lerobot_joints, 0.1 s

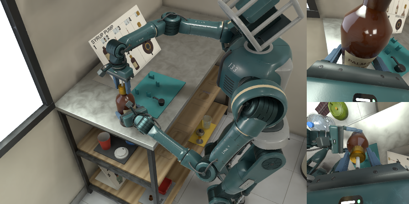R joints 99 8 -92 58 -82 95 -5, 562 -38 211, 0 0 -100, 82 -57 0, 51. L joints 29 13 -35 90 -122 43 -32, 561 -38 78, 51 -79 -35, -84 -54 0, 85. Torso joints 420. Base. Camera 311 1024 1140, 8 -72 -69, -100 -5 -7
{"right_j1.pos": 99.2, "right_j2.pos": 8.4, "right_j3.pos": -91.9, "right_j4.pos": 58.4, "right_j5.pos": -81.9, "right_j6.pos": 94.5, "right_j7.pos": -4.9, "right_grip.pos": 47, "left_j1.pos": 28.6, "left_j2.pos": 12.7, "left_j3.pos": -34.5, "left_j4.pos": 89.6, "left_j5.pos": -122.3, "left_j6.pos": 42.8, "left_j7.pos": -32.0, "left_grip.pos": 77, "t1.pos": 419.7, "forward.pos": 0.0, "left.pos": 0.0, "turn_left.pos": 0.0}

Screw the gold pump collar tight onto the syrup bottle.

{"right_j1.pos": 98.8, "right_j2.pos": 8.4, "right_j3.pos": -91.0, "right_j4.pos": 58.6, "right_j5.pos": -83.0, "right_j6.pos": 95.0, "right_j7.pos": -32.7, "right_grip.pos": 47, "left_j1.pos": 28.6, "left_j2.pos": 12.7, "left_j3.pos": -34.5, "left_j4.pos": 89.6, "left_j5.pos": -122.4, "left_j6.pos": 42.9, "left_j7.pos": -31.8, "left_grip.pos": 68, "t1.pos": 419.7, "forward.pos": -0.2, "left.pos": -0.1, "turn_left.pos": 0.0}
